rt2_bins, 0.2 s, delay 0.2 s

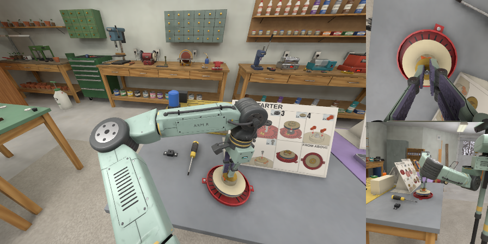R 578 -67 92, 0 0 -100, 91 41 0, 9. Base. Camera 241 23 511, 80 22 -55, 26 -97 0

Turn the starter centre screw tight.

0 131 127 128 128 128 36 254 128 128 128
